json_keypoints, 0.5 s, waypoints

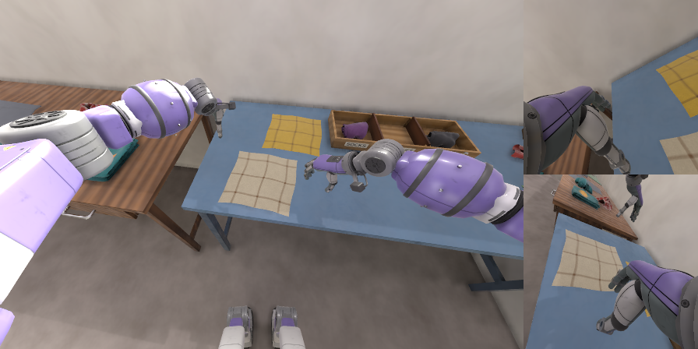R 451 -191 102, 0 0 -100, 70 72 0, 62, tips 15 8 125, 21 86 125, 4 86 126, -13 86 122. L 686 162 162, 10 1 -99, -99 -10 -10, 96, tips 15 12 123, 21 -104 125, 4 -106 125, -12 -107 122. Base. Head 0 54. Camera 122 0 599, 59 0 -81, 0 -100 0
{"right": {"points": [450.9, -191.0, 222.1, 422.0, -220.8, 102.2, 479.2, -161.6, 101.9], "thumb": [15.0, 8.2, 124.6], "index": [20.8, 85.6, 125.4], "middle": [4.0, 85.6, 125.5], "ring": [-12.7, 86.0, 121.6]}, "left": {"points": [674.1, 160.9, 281.7, 628.8, 156.2, 156.5, 743.6, 168.1, 168.3], "thumb": [15.0, 12.3, 122.9], "index": [21.2, -104.4, 124.7], "middle": [3.5, -106.1, 124.9], "ring": [-12.5, -106.6, 121.6]}, "base": [0.0, 0.0, 0.000], "head": [-0.001, 0.943]}

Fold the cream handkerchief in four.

{"right": {"points": [460.5, -174.1, 217.1, 428.4, -196.7, 97.1, 493.5, -152.0, 97.2], "thumb": [15.0, 11.5, 124.6], "index": [20.8, 83.5, 125.4], "middle": [4.0, 84.6, 125.5], "ring": [-12.7, 85.1, 121.6]}, "left": {"points": [649.7, 149.9, 263.7, 608.5, 148.4, 139.4, 712.6, 153.0, 148.9], "thumb": [15.0, 1.5, 125.7], "index": [21.0, -99.1, 125.7], "middle": [3.6, -101.2, 125.9], "ring": [-12.4, -99.6, 121.7]}, "base": [0.0, -0.3, 0.000], "head": [-0.002, 0.942]}
